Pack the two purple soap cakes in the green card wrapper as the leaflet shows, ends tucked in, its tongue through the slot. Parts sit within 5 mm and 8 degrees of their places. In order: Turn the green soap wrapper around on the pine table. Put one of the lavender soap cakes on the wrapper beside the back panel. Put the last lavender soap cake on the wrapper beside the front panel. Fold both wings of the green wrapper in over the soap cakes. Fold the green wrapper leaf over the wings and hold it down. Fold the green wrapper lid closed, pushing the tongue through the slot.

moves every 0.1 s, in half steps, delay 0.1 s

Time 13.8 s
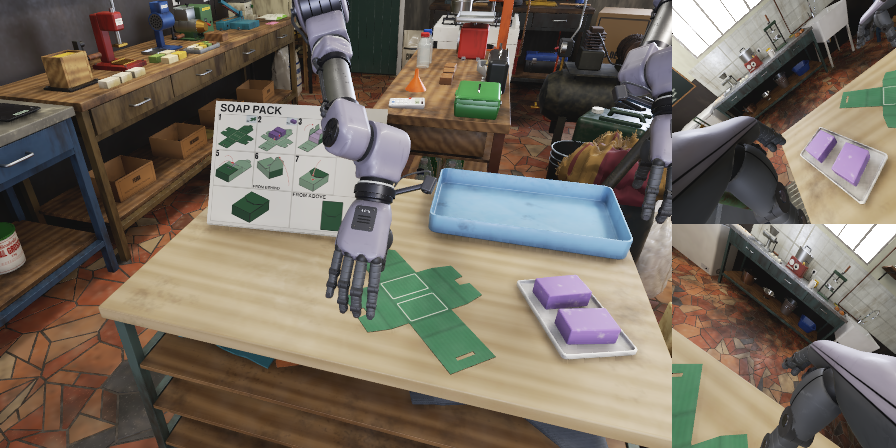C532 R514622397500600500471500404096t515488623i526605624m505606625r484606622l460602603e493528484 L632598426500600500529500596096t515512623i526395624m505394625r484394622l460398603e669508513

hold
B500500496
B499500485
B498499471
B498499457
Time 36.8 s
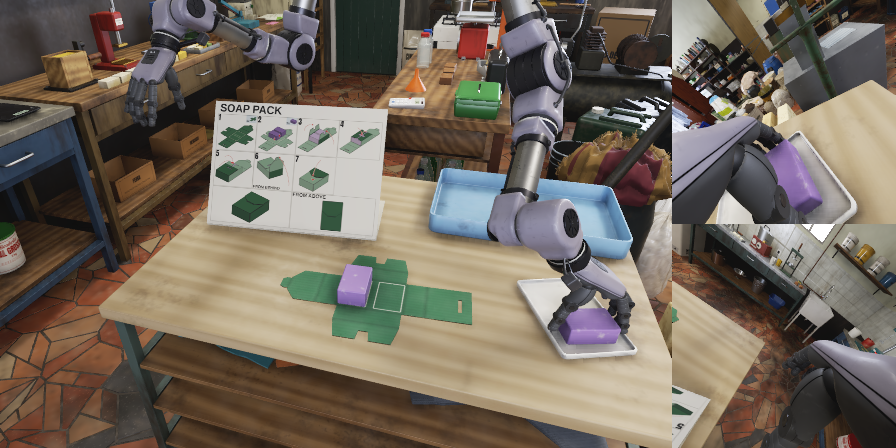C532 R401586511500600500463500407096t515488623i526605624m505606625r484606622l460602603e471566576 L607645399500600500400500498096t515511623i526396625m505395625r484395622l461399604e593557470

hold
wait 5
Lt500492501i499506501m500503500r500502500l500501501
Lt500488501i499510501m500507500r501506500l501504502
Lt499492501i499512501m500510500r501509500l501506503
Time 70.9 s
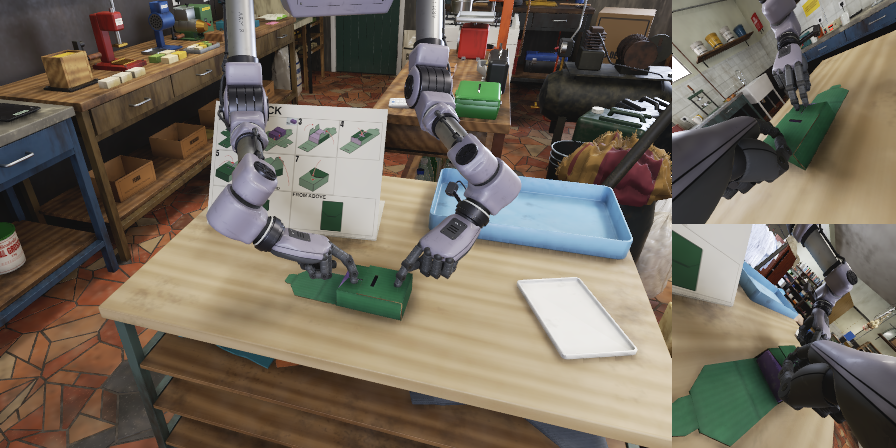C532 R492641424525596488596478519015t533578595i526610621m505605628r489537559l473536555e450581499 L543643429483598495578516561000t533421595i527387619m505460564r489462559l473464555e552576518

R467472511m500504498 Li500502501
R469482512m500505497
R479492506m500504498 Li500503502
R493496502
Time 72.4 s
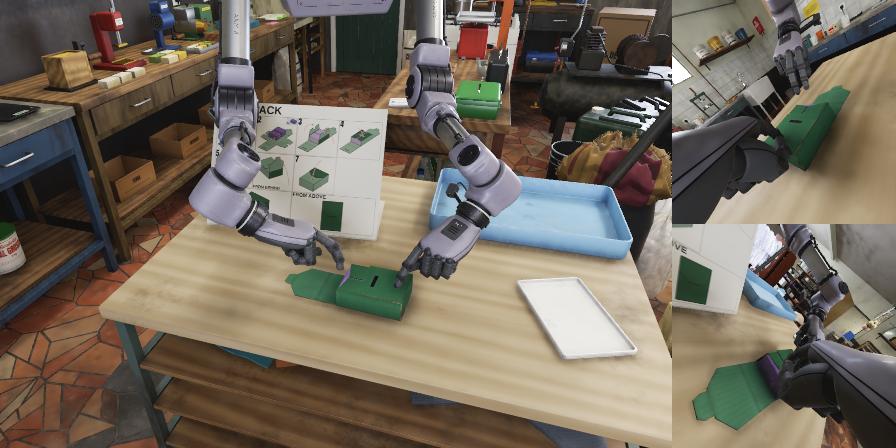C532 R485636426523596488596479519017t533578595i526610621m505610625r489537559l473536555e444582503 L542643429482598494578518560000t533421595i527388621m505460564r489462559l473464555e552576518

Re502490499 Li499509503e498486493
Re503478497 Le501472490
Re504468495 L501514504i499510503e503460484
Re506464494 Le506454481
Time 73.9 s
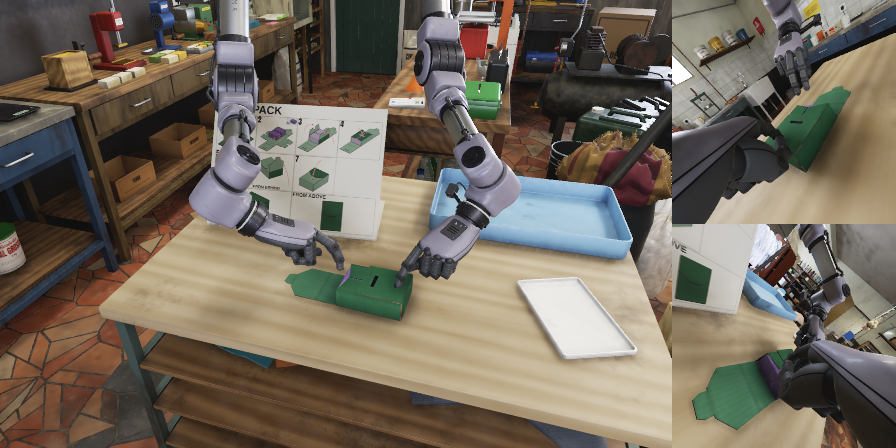C532 R485636426523596488596479519017t533578595i526610621m505610625r489537559l473536555e446571500 L542643429481598494577519561000t533421595i526390621m505460564r489462559l473464555e556562513

Rt494458529i499497502m500455489r500501502
Rt488431529i499495503m500441466r500502504l500501502
Rt486428515i500495502m500456455r500502506l500501504
Rt488450500m500481463
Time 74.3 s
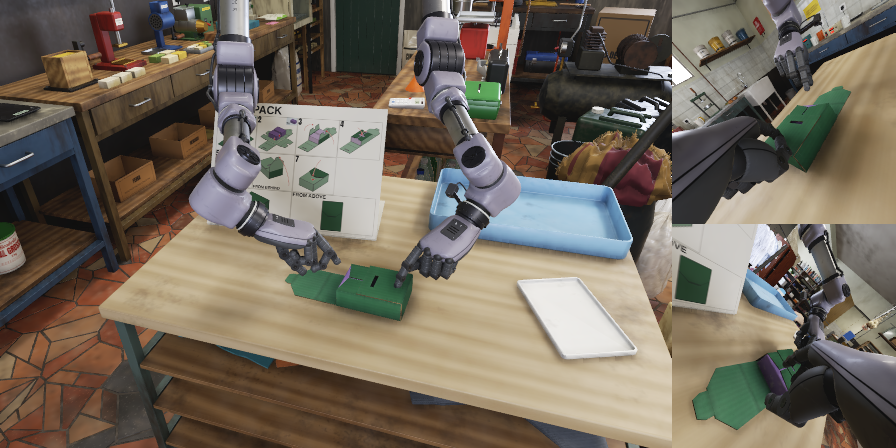C532 R485636426523596488596479519049t522514627i526606624m505548593r489539563l473537557e446571500 L542643429481598494577519561000t533421595i526390621m505460564r489462559l473464555e556562513

Rt493474496m500495482r500501503l500501503
Rm500498493
Li499510503
Rm500500499
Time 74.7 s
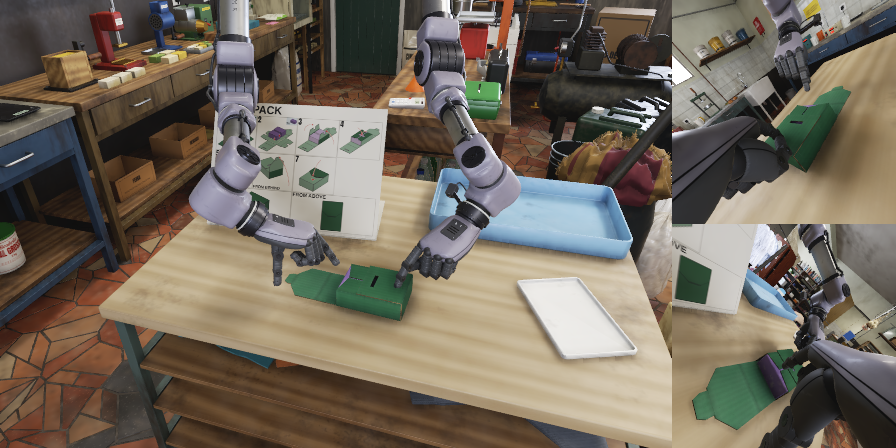C532 R485636426523596488596479519071t516488623i526605625m505543574r489540566l473538560e446571500 L542643429481598494577518561000t533421595i526390621m505460564r489462559l473464555e556562513

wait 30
Li499511503
hold
hold
hold
hold
hold
hold
Li499511504
hold
hold
hold
hold
Li499510503
hold
hold
hold
hold
hold
hold
hold
R498504508t499506501i499495501
R494508513501502502500t499510501i499491501
R493510515503502503500t500512501i499489501
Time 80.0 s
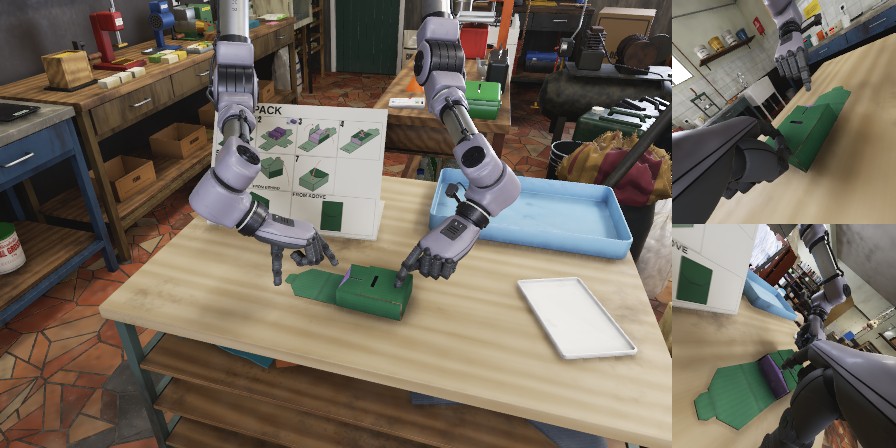C532 R484637427523597488596480519063t515494624i525599626m505543574r489540566l473538560e445571502 L542643429481598494577518561000t533421595i526390621m505460564r489462559l473464555e555562513

R494508513503502503500t500511499i499490500
R494508513503502503500t500510493i499490494
R493510515503502503500t500510489i499490490
R492514520505502504500t500510486i499491487
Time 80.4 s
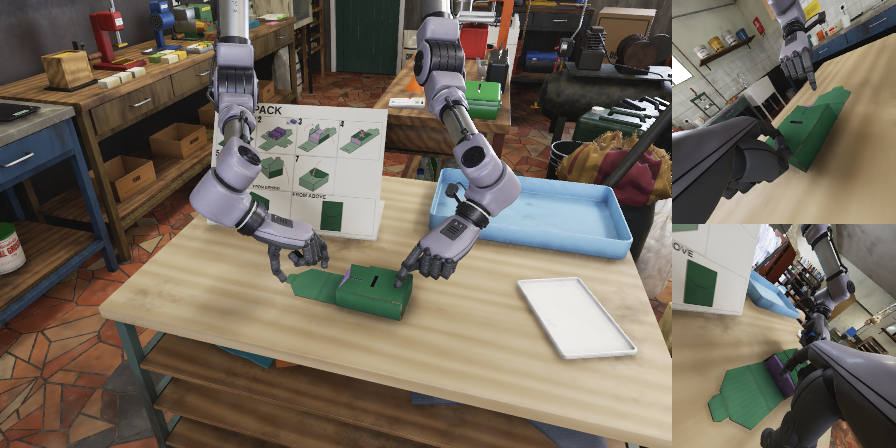C532 R483638430521597490597481517042t515507620i524586622m505543574r489540566l473538560e445572503 L542643429481598494577518561000t533421595i526390621m505460564r489462559l473464555e555562513

R488518526506504506500t500510490i499491489
R485518529508504507500t500510495i499491494
R485518529508504507500t500503499i500496498
R485520529506504506500t500503500i500497500
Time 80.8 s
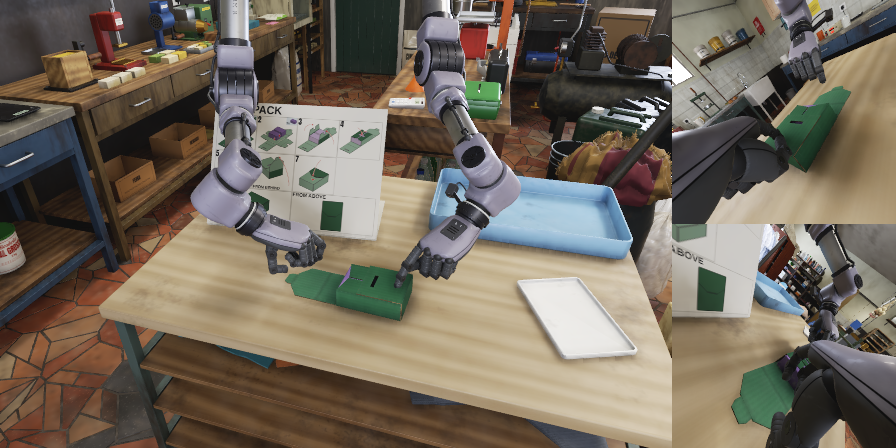C532 R480642435516599495598485513024t515520609i523574610m505543574r489540566l473538560e444573507 L542643429481598494577518561000t533421595i526390621m505460564r489462559l473464555e555562513

R487520528506504506500t500502499i500498499
R489516524505504506500t501509497i500492497m500500498r500500498l500500498
R493510515503502503500t500501500i500498500m500500501r500501500l500499500
R494508513503502503500t500503499i499496499m500500499r500500499l500500499
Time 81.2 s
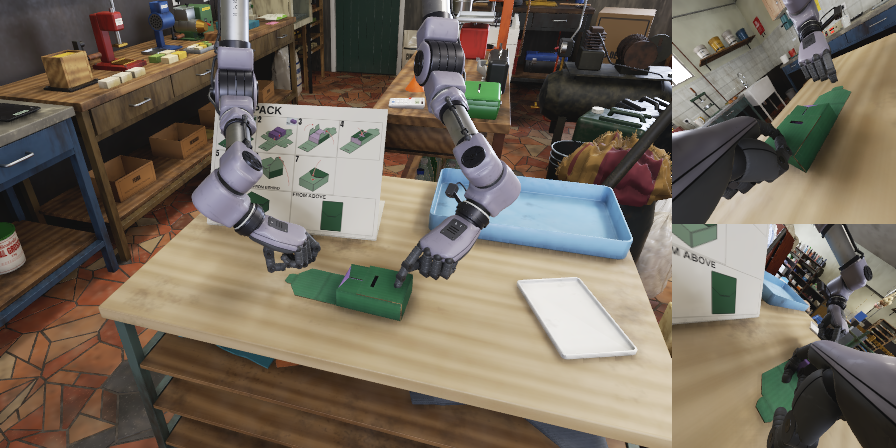C532 R477646441512599499599488510015t516525607i523568608m505543573r489540565l473537559e443575511 L542643429481598494577518561000t533421595i526390621m505460564r489462559l473464555e555562513

R494508513503502503500t499497501i500503501m500500501r500500501l500500501
R493508515503502503500t500498501i500502501
R494508513
R498506508502500501500
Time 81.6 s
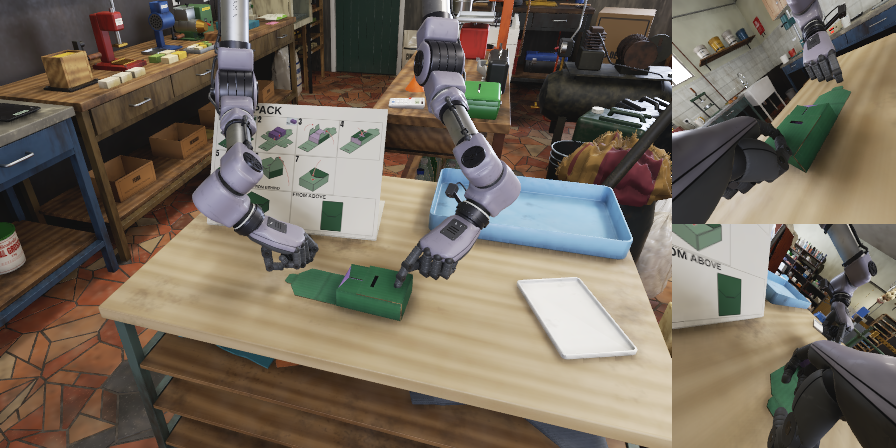C532 R476647443510600500599490508019t515523608i523570609m505543574r489540566l473537559e443576513 L542643429481598494577518561000t533421595i526390621m505460564r489462559l473464555e555562513

R499502504
hold
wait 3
R499502504
hold
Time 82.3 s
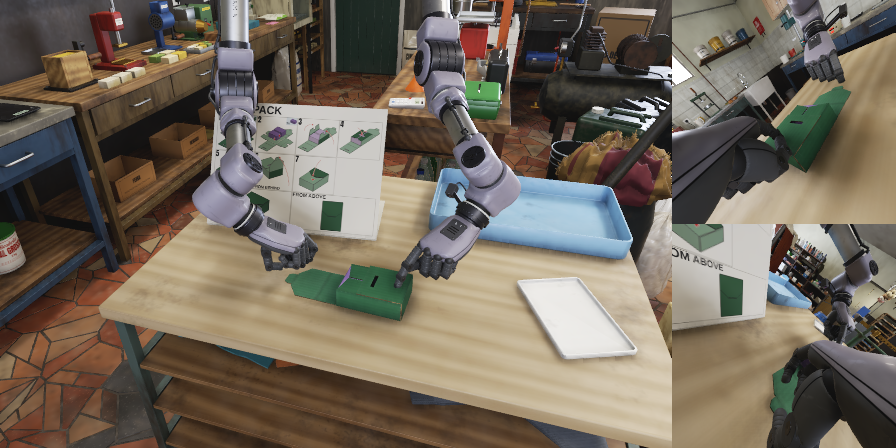C532 R476647443510600501599490508019t516523609i523570609m505543574r489540566l473537560e443576513 L542643429481598494577518561000t533421595i526390621m505460564r489462559l473464555e555562513

hold
R501500502 Li499510503
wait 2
R499516502
R502530501
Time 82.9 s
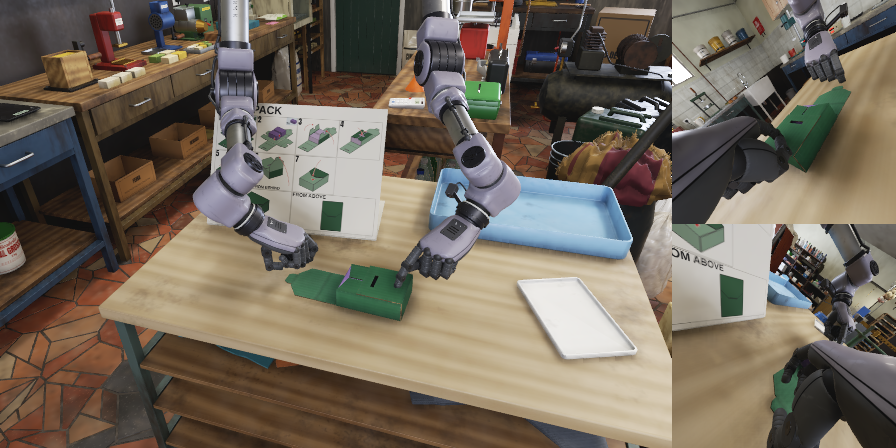C532 R476647444510600501599490508019t516523609i523570609m505543574r489540566l473537560e443576514 L542643429481598494577518561000t533421595i526390621m505460564r489462559l473464555e555562513

R502528501
R502520499
R509512499
R517508499
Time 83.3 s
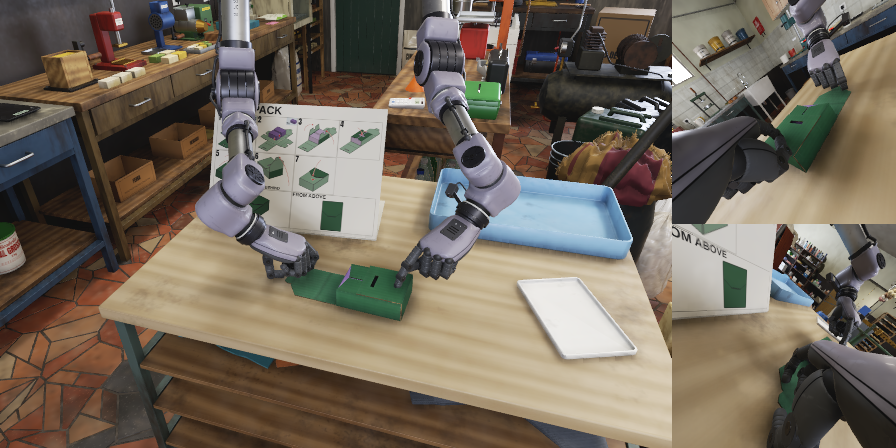C532 R476653443510600501599490508019t516523608i523570609m505543574r489540566l473537560e444575511 L542643429481598494577518561000t533421595i526390621m505460564r489462559l473464555e555562513

R520506498
R517506499500500500500t498499501
R516504501500500506500 Li499509503
R516500501498500514500t496500501
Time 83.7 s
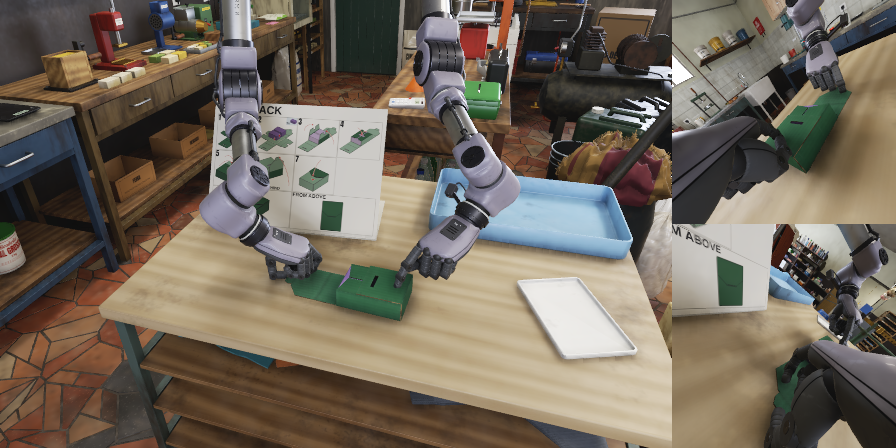C532 R478653442508600501599492508020t518522608i523570609m505543574r489540566l473537560e446575510 L542643429481598494577519561000t533421595i526391621m505460564r489462559l473464555e556562513

R513498500499500518500t496501501
R511496499498500520500t495502500 Li499509503
R509496499497500518500t495504499i500502501
R508494500498500514500t496505498
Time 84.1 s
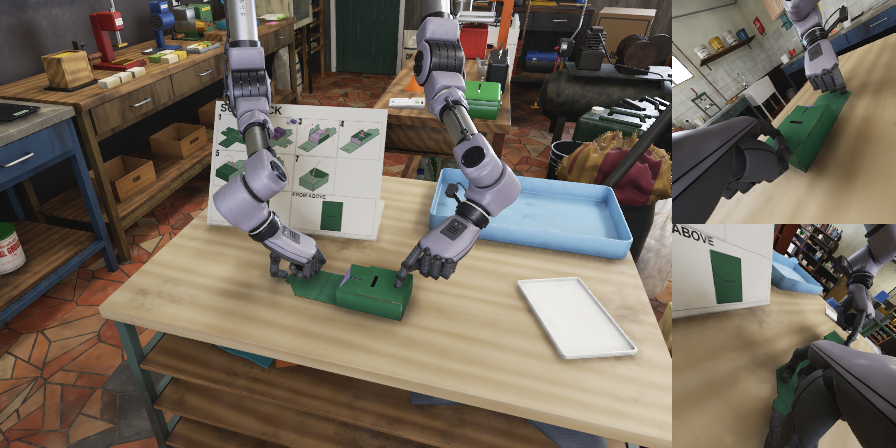C532 R479652442493600500599507508023t516518610i523569609m505543574r489540566l473537560e453575513 L542643429481598494577519561000t533421595i526390621m505460564r489462559l473464555e556562513

R509492499499498510500t497506498
R512492495500498506500t498507498
R516492495499500502500t499507497
R518494495t499508497
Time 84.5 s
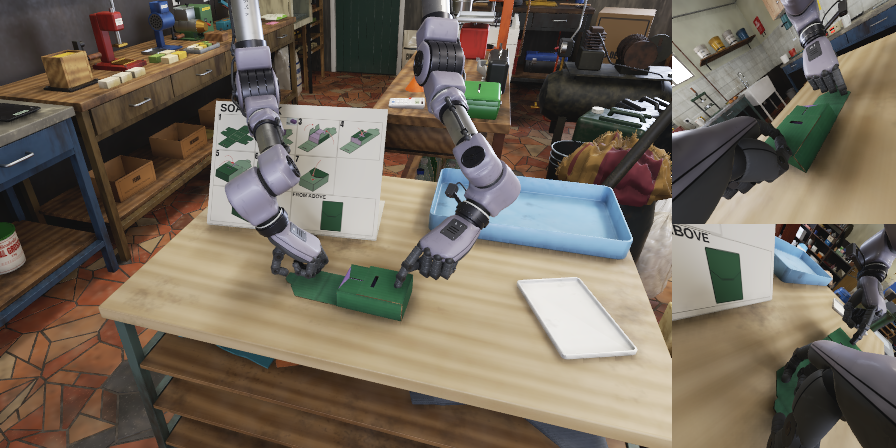C532 R479651442486599499599514508024t515519609i523571610m505543574r489540566l473537560e456575513 L542643429482598494577518561000t533421595i526390621m505460564r489462559l473464555e556562513

R523498494499500496500i500499500
R525506495501498490500t499508499
R520512498502498486500 Li499509503
R511510499503500482500
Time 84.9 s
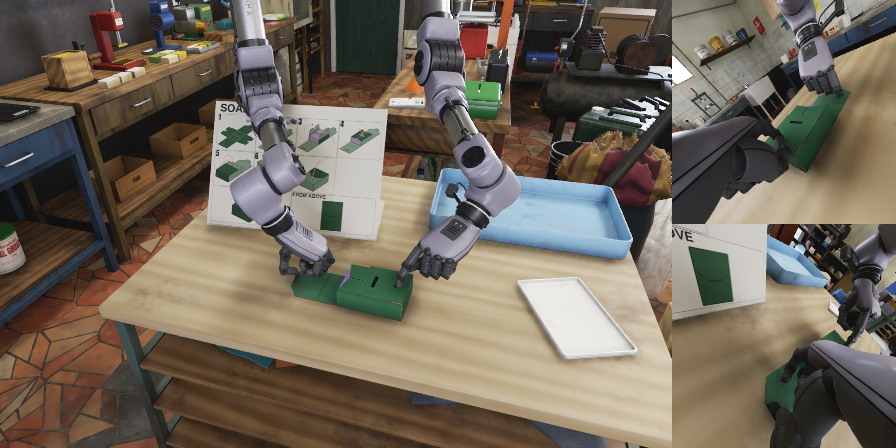C532 R483650441489599499599511508017t513525606i523570610m505543574r489540566l473537560e457575511 L542643429481598494577518561000t533421595i526390621m505460564r489462559l473464555e555562513

R506508500503500478500t501501500
R500508500501500477500t502499501
R497494503t502498501
R491480503500500500500t501496502
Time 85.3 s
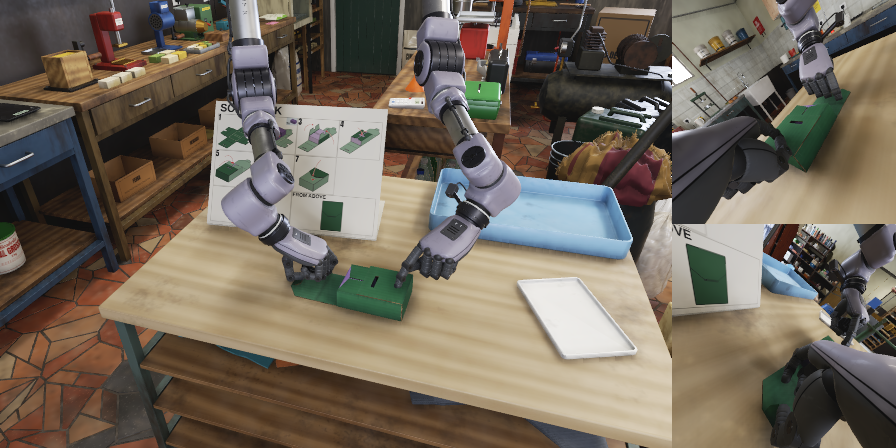C532 R486652440504600500600496508014t514528607i523570610m505543574r489540566l473537560e453574508 L542643429482598494577518561000t533421595i526390621m505460564r489462559l473464555e555562513

R475468507501500498500
R450466508501502490500t500497501
R413478505501512484500t500498500
R392494498502518480500
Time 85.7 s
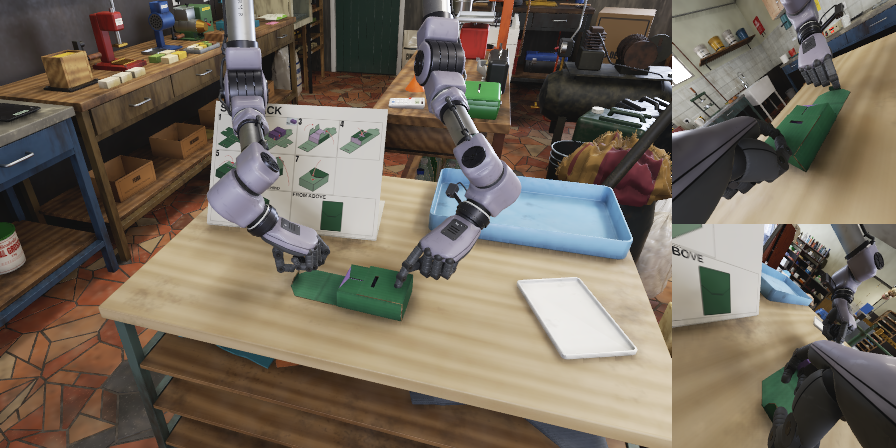C532 R480646441508600500599492508018t515524609i523570610m505543574r489540566l473537560e446575512 L542643429482598494577518561000t533421595i526389621m505460564r489462559l473464555e555562513

R396500497501518482500 Li499510504
R420502496500514487500
R456502499500508494500
L502514507
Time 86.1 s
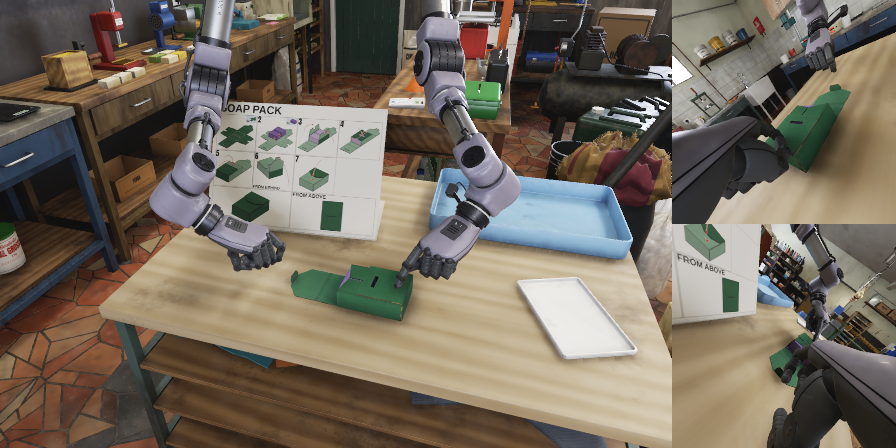C532 R459645440520598499598480495019t515523608i523570610m505543574r489540566l473537560e426573513 L542643429481598494577518561000t533421595i526390622m505460564r489462559l473464555e556562513

R499502502
Li499510503
hold
hold
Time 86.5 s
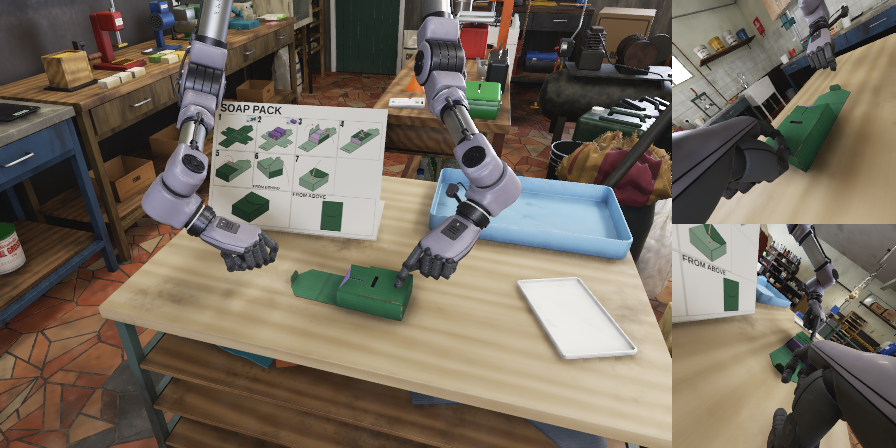C532 R458645440521598498598479494019t515523608i523570610m505543574r489540566l473537560e424573513 L542643429481598494577519561000t533421595i526390622m505460564r489462559l473464555e556562513

Rt504502501i500504502m500500501 Li499507502
Rt524514504i501518508m500499515r500499507l500500501
Rt543534497i504543506m500529545r500508533l501499513 Li499508502
Rt544552482i506559490m500582543r497550553l496522539
Rt522560467i505546483m500601512r492594530l487566536 Li499509503
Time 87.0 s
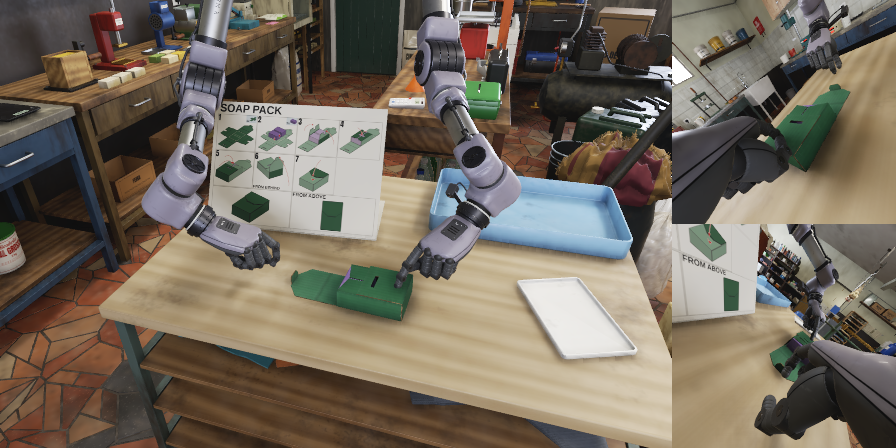C532 R458645440521598498598479494018t542536612i525592619m505546597r489539579l473536564e424573513 L542643429481598494577518561000t533421595i527389621m505460564r489462559l473464555e556562513

Rt495549468i503524485m500573484r491593494l483581510
Rt486528481i501509492m500529483l488556488 Li499510503
Rt491510495i500502498m500505495r498517485
Rt496498506i499494506m500481511r501494505l500502497
